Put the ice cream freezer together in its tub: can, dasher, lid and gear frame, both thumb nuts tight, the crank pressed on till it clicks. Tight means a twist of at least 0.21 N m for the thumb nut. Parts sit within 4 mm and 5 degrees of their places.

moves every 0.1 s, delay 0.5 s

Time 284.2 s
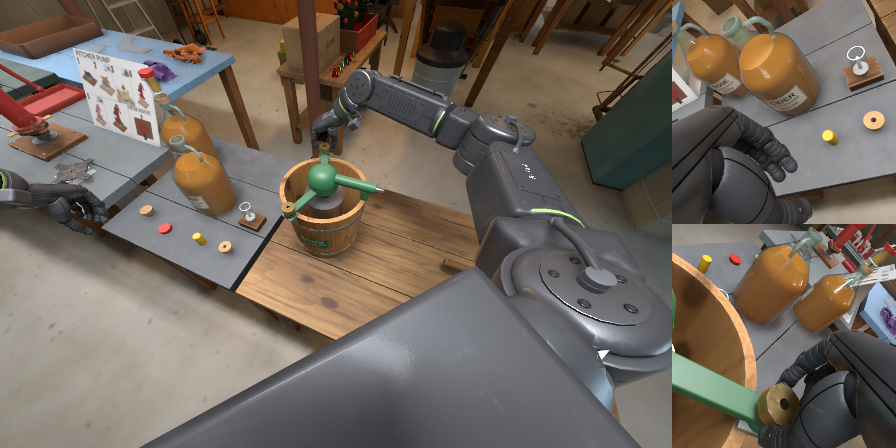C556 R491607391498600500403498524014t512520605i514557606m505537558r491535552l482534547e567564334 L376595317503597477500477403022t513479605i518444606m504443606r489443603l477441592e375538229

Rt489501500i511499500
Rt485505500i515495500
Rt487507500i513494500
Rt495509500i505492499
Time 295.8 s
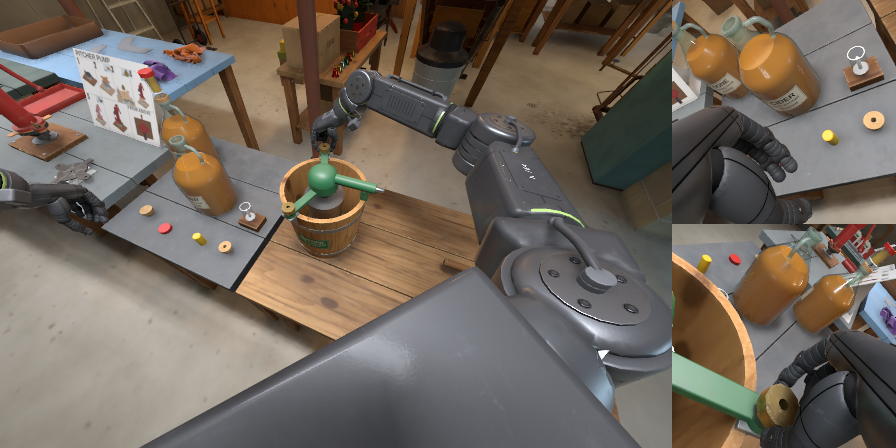C556 R491607391498600500403498524015t511520604i515557605m505537558r491535552l482534547e567564334 L376595317503597477500477403022t513479605i518444606m504443606r489443603l477441592e375538229

Rt491499500i508500500
Rt485503500i514497500
Rt485506500i515494500
Rt491508500i508493499
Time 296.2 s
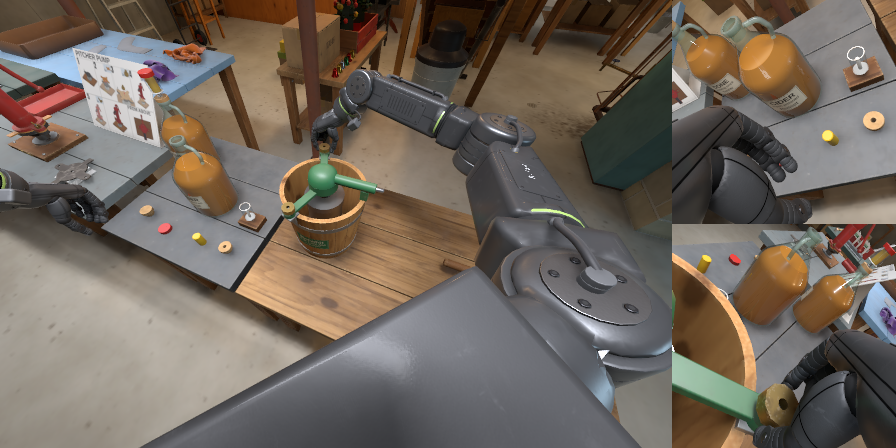C556 R491607391498600501403498524020t515517605i512561606m505537558r491535552l482534547e567564334 L376595317503597477500477403022t513479605i518444606m504443606r489443603l477441592e375538229

Rt501511499i500490498
Rt508514499i493487497
Rt510513498i493487496
Rt511508499i493489497
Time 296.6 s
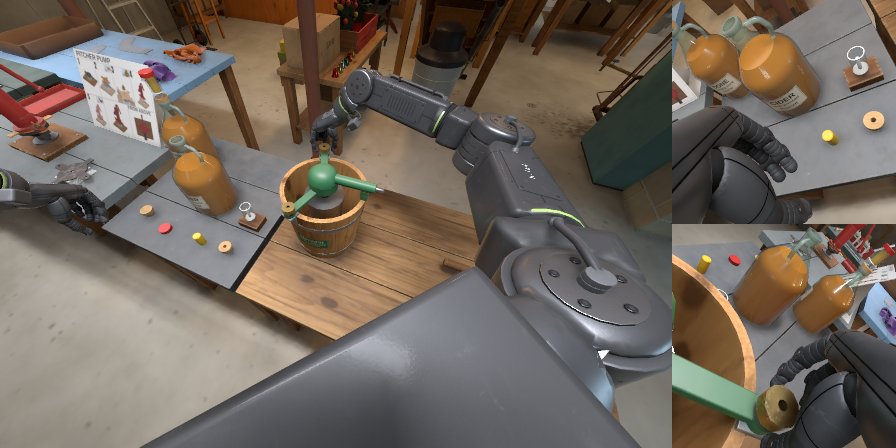C556 R491607391498600501403498524018t501518605i526559606m505537558r491535552l482534547e567564334 L376595317503597477500477403022t513479605i518444606m504443606r489443603l477441592e375538230

Rt511508499i493490497
Rt512508498
Rt512509498i493489496
Rt512510497i493489496
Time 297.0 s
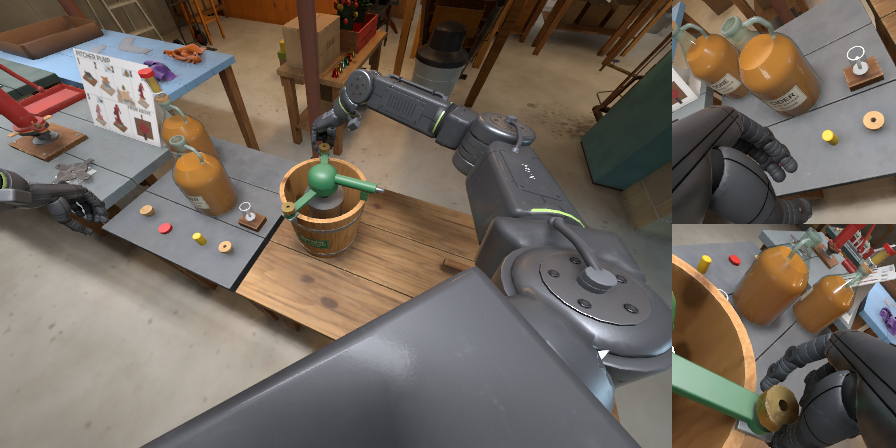C556 R491607391498600501403498524007t499526604i527553605m505537558r491535552l482534547e567564334 L376595317503597477500477403022t513479605i518444606m504443606r489443603l477441592e375538230

Rt512512497i493488496
Ri494488496
Rt510514496i496487496
hold
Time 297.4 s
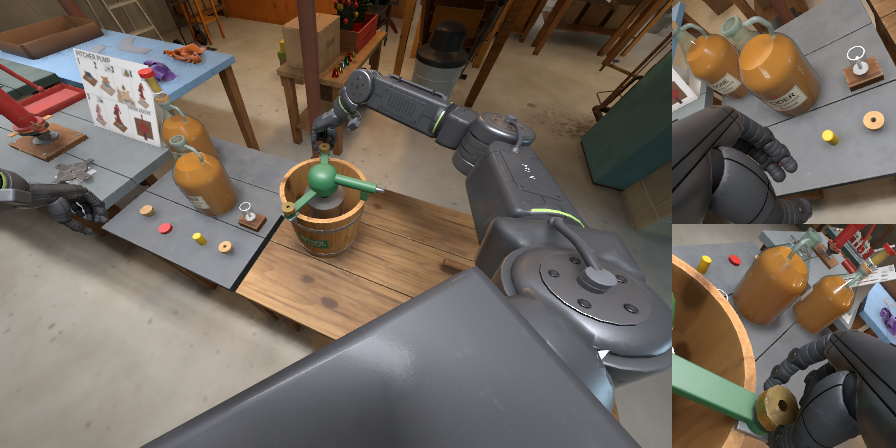C556 R491607391498600501403498524011t504522604i523555606m505537558r491535552l482534547e567564334 L376595317503597477500477403022t513479605i518444606m504443606r489443603l477441592e375538230

Rt503498500i498502500
Rt501495500i498504500
Rt500496500i500504500
Rt494498500i506502500
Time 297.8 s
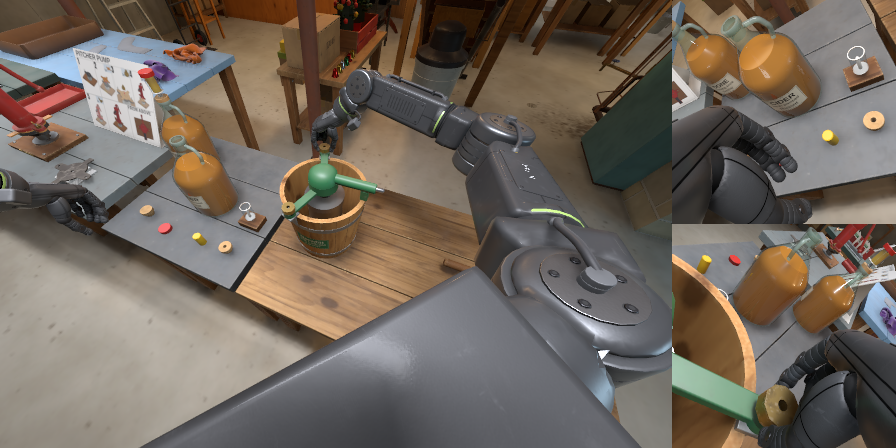C556 R491607391498600501403498524015t512520605i514557606m505537558r491535552l482534547e567564334 L376595317503597477500477403022t513479605i518444606m504443606r489443603l477441592e375538230

Rt487501500i512499500
Rt484505500i515495500
Rt488507499i510493499
Rt497509500i503491499
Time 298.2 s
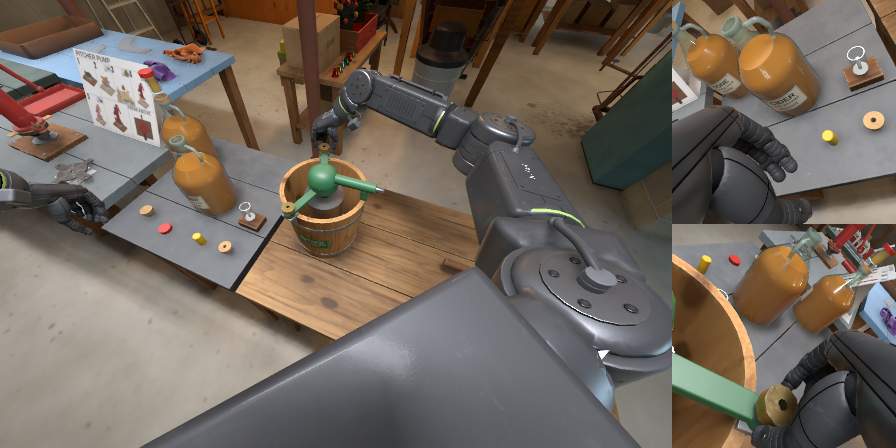C556 R491607391498600501403498524020t515516605i512561606m505537558r491535552l482534547e567564334 L376595317503597477500477403022t513479605i518444606m504443606r489443603l477441592e375538230

Rt506512499i496488498
Rt510514499i493487497
R501500499t511509499i493489497
hold
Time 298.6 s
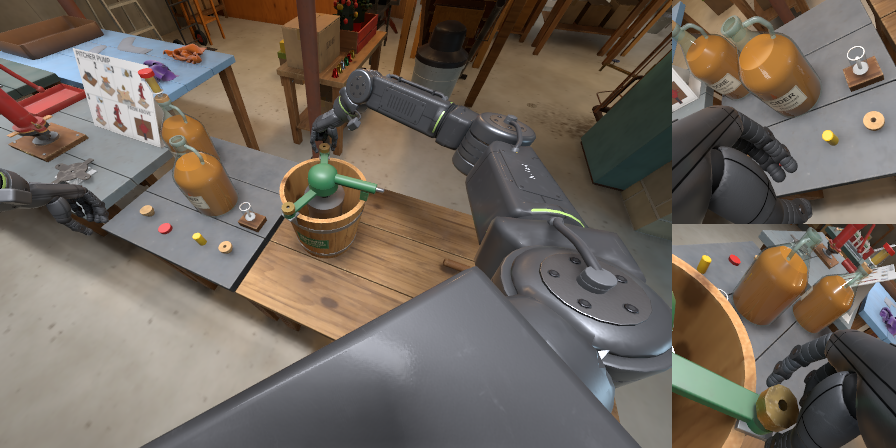C556 R491607391498600501403498524015t498519605i528557606m505537558r491535552l482534547e567564334 L376595317503597477500477403022t513479605i518444606m504443606r489443603l477441592e375538230

Rt511509498i493490496
Rt512509498i493490496
Rt512510497i492489495
Rt512511497i493489496
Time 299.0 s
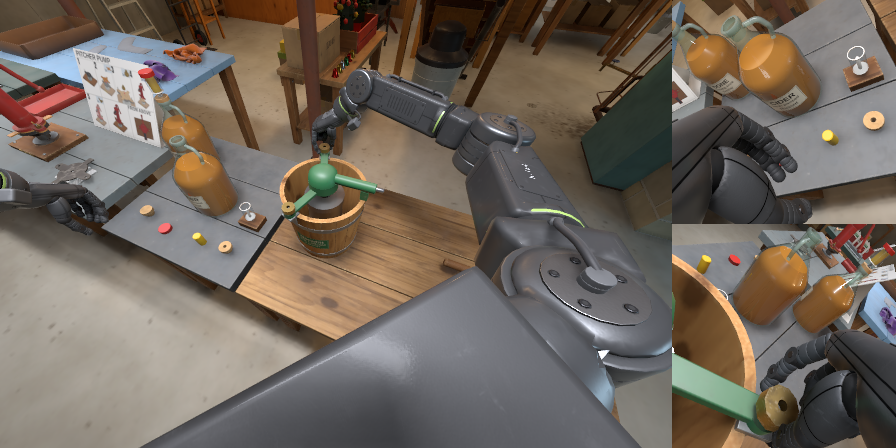C556 R491607391498600501403498524008t500525605i526553606m505537558r491535552l482534547e567564334 L376595317503597477500477403022t513479605i518444606m504443606r489443603l477441592e375538230

Rt512512497i494488496
Rt510513496i495487496
Rt509514496
Rt503499500i497501500
